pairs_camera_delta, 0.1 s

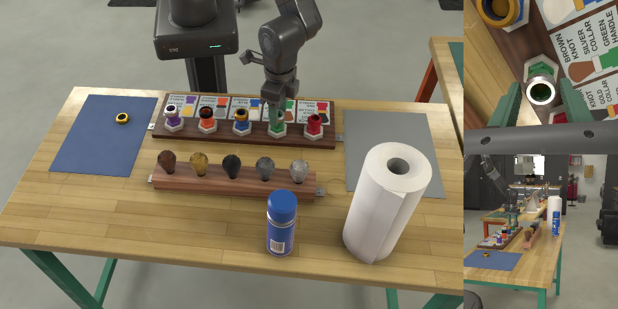R 116 -102 1005, 7 64 77, 45 -70 55, 45. Camera 1566, -6 -64 -77

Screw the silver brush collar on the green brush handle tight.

position x=+0 y=+0 z=+0 rotation rx=-1.6 ry=-17.0 rz=-20.6
